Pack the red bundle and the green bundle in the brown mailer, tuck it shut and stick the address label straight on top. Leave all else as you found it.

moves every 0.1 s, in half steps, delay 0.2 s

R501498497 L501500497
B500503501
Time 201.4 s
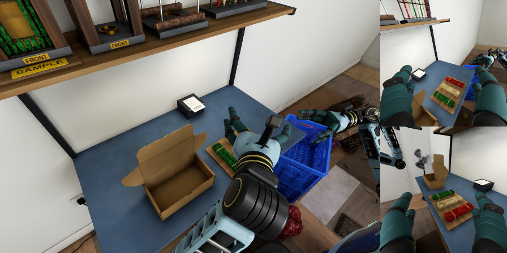C547 R622634376402517490489498599112t519434631i519566631m481566631r481434631e689661316 L540578325532525591593511465112t519566631i519434631m481434631r481566631e495633255

B499513505
B498526509
B497538514
B496548518
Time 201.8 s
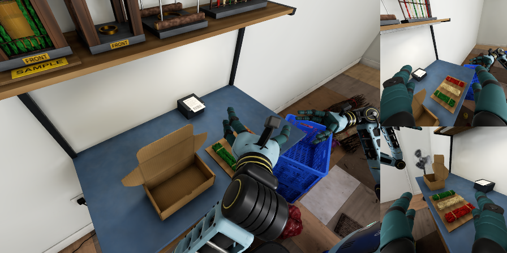C547 R617634374402517489488498599112t519434631i519566631m481566631r481434631e684661314 L536578323530526592593511466112t519566631i519434631m481434631r481566631e491633251

B495557521
B495563523
B495566524
B494566524
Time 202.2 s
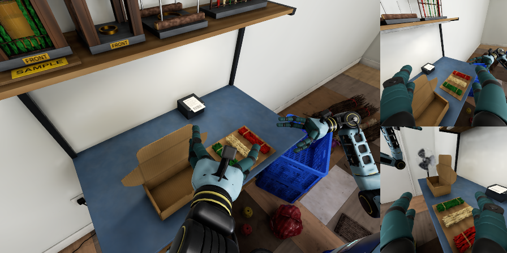C547 R589633362403517483482498598112t519434631i519566631m481566631r481434631e661661307 L511579306525525593595511471112t519566631i519434631m481434631r481566631e471633232

B494563523
B495557522
R504500500 B496549519
L506498503 B497539514
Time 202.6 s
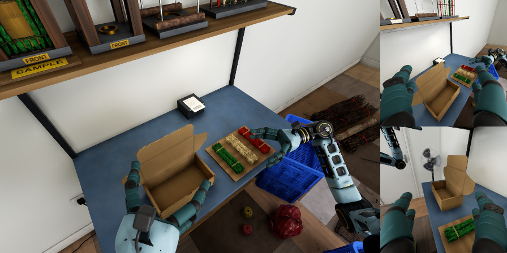C547 R559633345404518477476498597112t519434631i519566631m481566631r481434631e635661296 L484579284519525595597511478112t519566631i519434631m481434631r481566631e450633209

B498527510
B499514505
hold
hold
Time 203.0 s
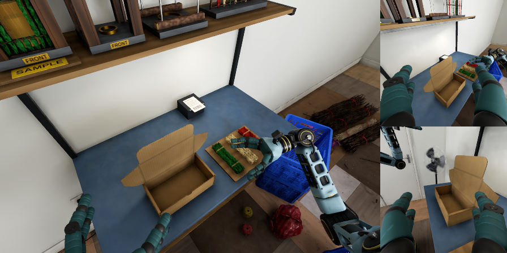C547 R545633337405518473473498596112t519434631i519566631m481566631r481434631e622661290 L472579274516525595598511481112t519566631i519434631m481434631r481566631e441633198

hold
hold
hold
R498508508498514492500t500507500i500493500m500493500r500507500 L477528516488502500500t500493500i500507500m500507500r500493500
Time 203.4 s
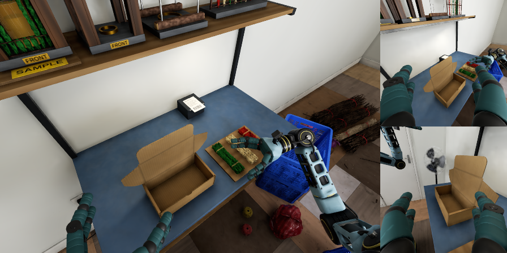C547 R546634338405517474473498596112t519434631i519566631m481566631r481434631e623661291 L474578275516525595598511481112t519566631i519434631m481434631r481566631e441633198

R500518521493526483500t500512500i500488500m500488500r500512500 L460556539475504500500t500488500i500512500m500512500r500488500
R501526530492536477500t500512500 L442582556463508500500t500488500i500512500m500512500r500488500
R498528533490540474500t500511499i500489499m500489499r500511499 L435590563459508500500t500489500i500511500m500511500r500489500
R497528532491542473500t500511500i500489500m500489500r500511500 L430594563457508501500t500489500i500511500m500511500r500489500
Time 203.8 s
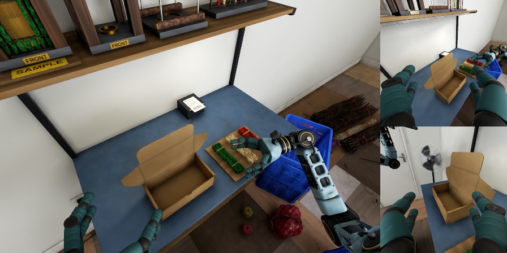C547 R546636341404523483483502599095t519445631i519556632m481556632r481444632e624661289 L469585279518535592597509478096t519556631i519443631m481443631r481557631e441633197

R497528532491544473500t500510500i500489500m500489500r500511500 L430594563457508501500t500489500i500511500m500511500r500489500e497486527
R497528532491544473500t500505501i500493501m500493501r500507501 L432594562457506501500t500489500i500511500m500511500r500489500e499486538
R498528533491544473500t500514499i500478499m500478499r500522499 L433594564457506501500t500496500i500511500m500511500r500489500
R497528534490542474500t500503500i500496500m500496500r500504500 L433594564456506504500t500493500i500511500m500511500r500489500
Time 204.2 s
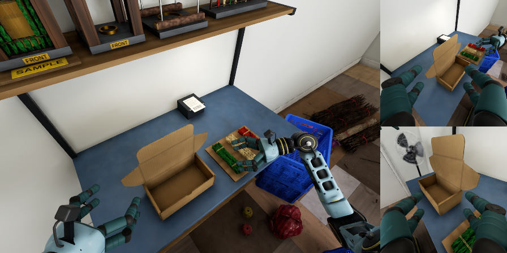C547 R545641347407537503507509599073t519456631i519545631m481545631r481455631e628660288 L458601290522555580596503471071t519543631i519455631m481455631r481545631e441632200

R497528534490542474500t500515498i500479497m500479497r500521497e506490515 L431594565456508504500t500496500i500503500m500503500r500497500
R497528534490542474500t500495500i500507500m500507500r500493500e500490521 L431594565458508503500t500491499i500511499m500511499r500489499
R497528534491544473500e496490525 L436588562460506502500t500499500i500500499m500500499r500500499
R497528534491544473500i500512500m500512500r500488500e492488530 L454564545470504501500i500499500m500499500r500501500
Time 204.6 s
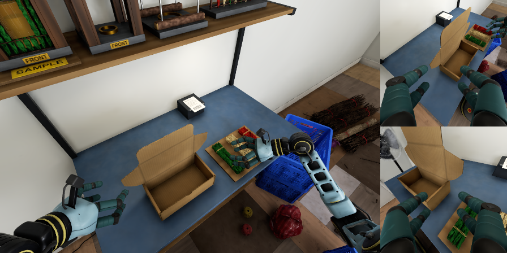C547 R544646353417551521531512594048t519467631i519531631m481531631r481470631e630658290 L447616300525573564594496467056t519536631i519464631m481464631r481536631e441628209

R496528532491544473500e485486534 L476536523i500496500m500496500r500504500
R496526532491544473500e479486540
R496526532491542473500e471486542
R494528533491542473500
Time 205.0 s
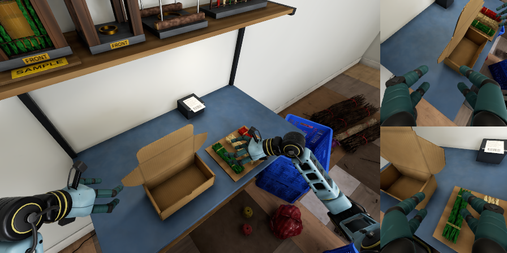C547 R544651359433564536554510583068t519458631i519542631m481542631r481458631e628656295 L441625305526580554594492466057t519537631i519464631m481464631r481536631e442625216

R495530535490542474500
R494532533490542474500
R496536532491538475500
R494548526494528481500
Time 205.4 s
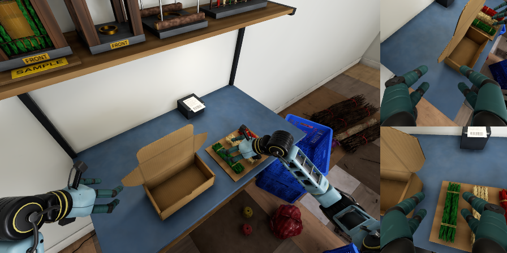C547 R543657365453575545573505568068t519458631i519542631m481542631r481458631e622654301 L441625305526580554594492466057t519537631i519463631m481463631r481537631e442625216

R493560520498518488500
R495550512e485512495
Re491510492
hold
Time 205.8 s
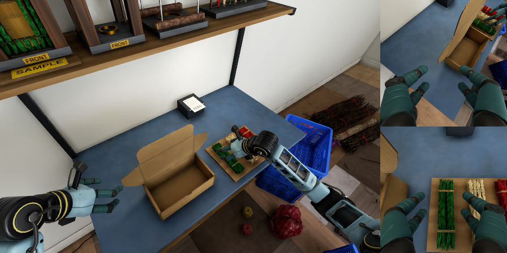C547 R542665369466580549581500558068t519458631i519542631m481542631r481458631e618654303 L441625305526580554594492466057t519537631i519463631m481463631r481537631e442625215

hold
hold
hold
hold
hold
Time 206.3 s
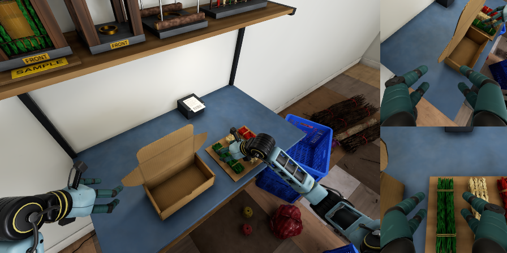C547 R542666370466580549582500558068t519458631i519542631m481542631r481458631e618655303 L441625305526580554594492466057t519537631i519463631m481463631r481537631e442625215

hold
R502498496
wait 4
R500514500
R501530502t500506500i500494500m500494500r500506500
R501544502t500512500i500488500m500488500r500512500
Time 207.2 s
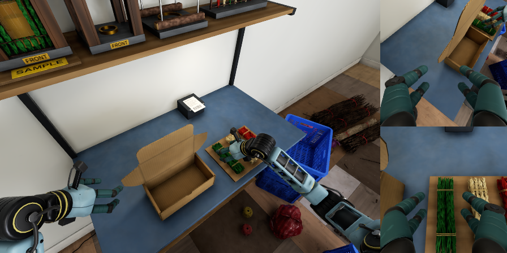C547 R542666369466580549582500558068t519458631i519542631m481542631r481458631e618655302 L441625305526580554594492466057t519537631i519463631m481463631r481537631e442625215

R503546501t500512500i500488500m500488500r500512500
R503534501t500511500i500488500m500488500r500512500
Rt500502500i500497500m500496500r500503500
Rt500503499i500493499m500492499r500507499
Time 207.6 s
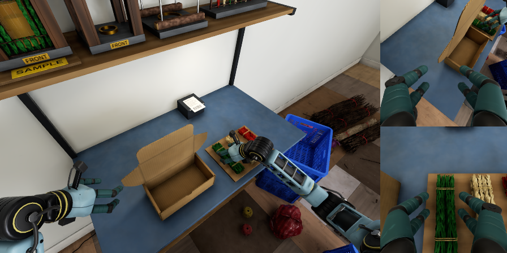C547 R542673370466580549582500558048t519469631i519533631m481533631r481467631e619656300 L441625305526580554594492466057t519537631i519463631m481463631r481537631e442625215

Rt500507498i500487497m500486497r500513497 L501498497
Rt500510497i500484495m500483495r500517495
Rt500511497i500484495m500480494r500520494
R501500497t500509498i500488497m500479495r500521495
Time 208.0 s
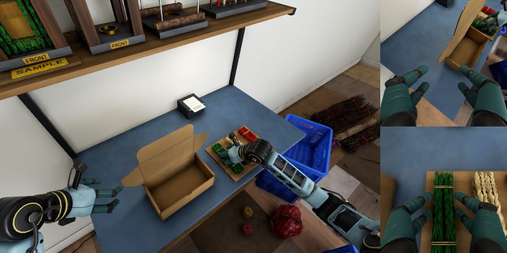C547 R542674370466580549582500558032t519475630i519523630m481529631r481471631e619656300 L441625305526580554594492466057t519537631i519463631m481463631r481537631e442625215

Rt500494503i500510504m500497501r500503501
hold
R501496497m500496500r500504500
R498474497m500494500r500506500
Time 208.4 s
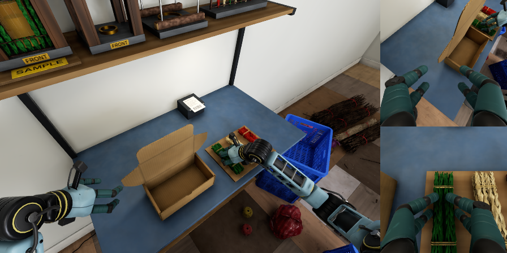C547 R542674370466580549582499558019t519480630i519515628m481529631r481471631e619656300 L441625305526580554594492466057t519537631i519463631m481463631r481537631e442625215

R496452493500496500500t500499500m500493499
R492438486500486500500r500507499e491488521
R488438475500474500500m500492499r500508499e495486519
R484446468500464500500m500492498r500508498e500488516
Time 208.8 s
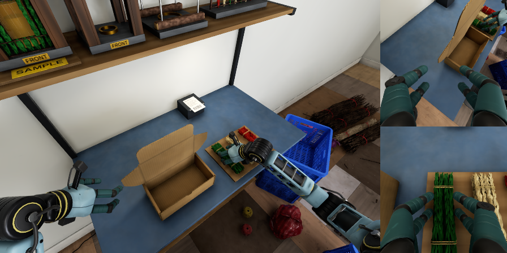C547 R542671369466580548581499559034t519474631i519525631m481529632r481471632e619655302 L441625305526580554594492466057t519537631i519463631m481463631r481537631e442625215

R479452464500458500500m500491498r500509498
R477458460500454500500m500490498r500510498
R476460458500452500500
R476458458500452500500m500489498r500511498
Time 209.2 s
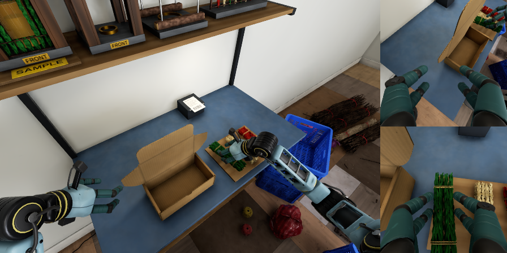C547 R539662365457580541569499573035t519474631i519525631m481529632r481471632e619653305 L441625305526580554594492466057t519537631i519463631m481463631r481537631e442625215

R475458461500452500500m500489497r500511497
R475460461498452501500m500488497r500512497e486486520
R473462460498452501500e479488519
R467466459498452501500m500487497r500513497
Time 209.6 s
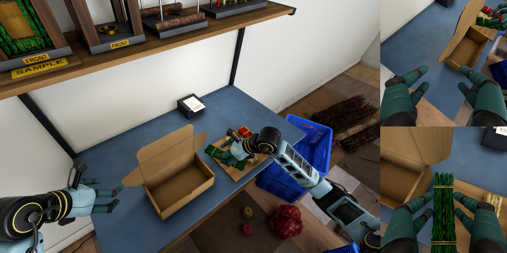C547 R535656358448581529547499588035t519474631i519525631m481529632r481471632e619650308 L441625305526580554594492466057t519537631i519463631m481463631r481537631e442625215

R463470459500452500500
R454476460500452500500m500486496r500514496
R448480461501452502500
R439488461499452503500m500485496r500515496
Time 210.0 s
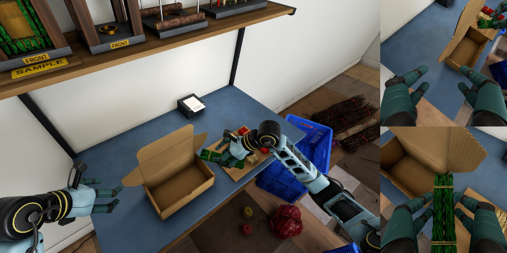C547 R530651352443581516526499597035t519474631i519525631m481529632r481471632e616649310 L441625305526580554594492466057t519537631i519463631m481463631r481537631e442625215

R432494461499452503500
R424500463498452501500m500484496r500516496e427490517
R418506462500452500500e418490514
R411510461500452500500m500483495r500517495
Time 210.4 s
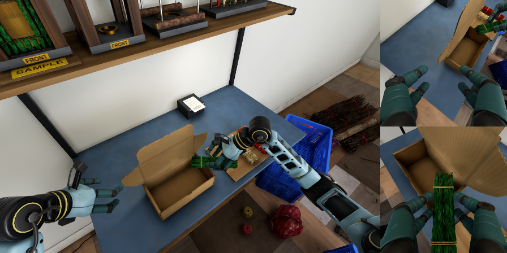C547 R519649345440580498496500600035t519474631i519525631m481529631r481471631e606646314 L441625305526580554594493466057t519537631i519463631m481463631r481537631e442625215

R408512460500452500500
R408512460501454502500m500482495r500518495
R409512462501454502500
R409512462501454502500m500481495r500519495
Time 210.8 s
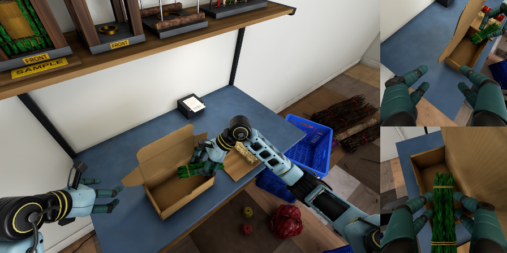C547 R505651339444581482470500595035t519474631i519525631m481528631r481472631e593644316 L441625305526580554594493466057t519537631i519463631m481463631r481537631e442625215

R413512465501456502500
R437508474500468500500m500480495r500520495
R465504483r500520494
Rm500479494r500521494
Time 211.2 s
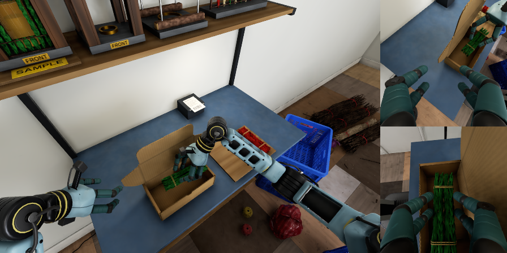C547 R490653333450580468447500585035t519474631i519525631m481528631r481472631e579638317 L441625305526580554594493466057t519537631i519463631m481463631r481537631e442625215

R501498497501498502500
Rm500478494r500522494
hold
Rm500477494
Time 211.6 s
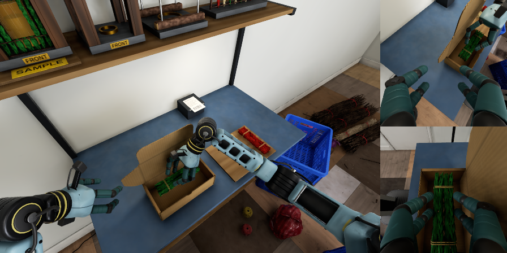C547 R487654332452580466442500582035t519474631i519525631m481528631r481472631e577637316 L441625305526580554594492466057t519537631i519463631m481463631r481537631e442625215

R502514499r500523493e496508493
R502538499m500477493e500518488
R502564499m500476493r500524493e503526485
R501578497
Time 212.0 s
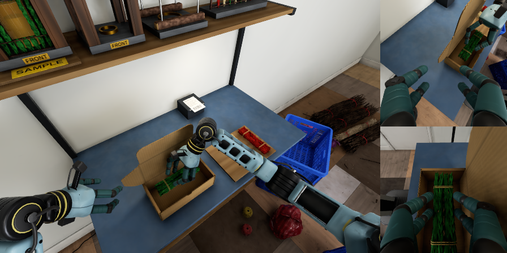C547 R487656332451580466442500582035t519474631i519525631m481528632r481472631e577638316 L441625305526580554594492466057t519537631i519463631m481463631r481537631e442625215

R503580498r500525493
R502576496m500475492r500525492
R503566498r500526492
R503554498m500474492
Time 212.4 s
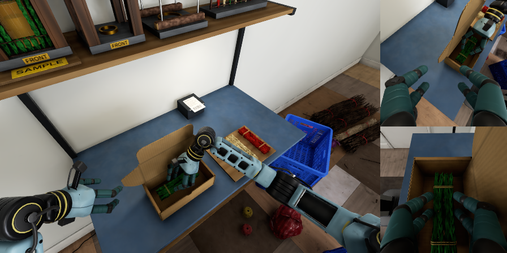C547 R487668332451580465442500582035t519474631i519525631m481528632r481472631e579643313 L441625305526580554594492466057t519537631i519463631m481463631r481537631e442625215

R503536498t500488500i500512500m500486496r500514496
R503520498t500487500i500513500m500489496r500511496
Ri500512500m500491497r500509497
Rm500492497r500508497
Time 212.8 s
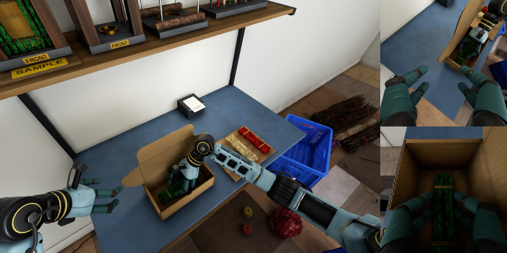C547 R487675332451580465442500582050t519466631i519532631m481529631r481471631e580645312 L441625305526580554594492466057t519537631i519463631m481463631r481537631e442625215

Rm500494498r500506498
R502498499m500496498r500504498
Rm500497499r500503499
Rm500499499r500501499
Rm500501500r500499500
Rm500502500r500498500
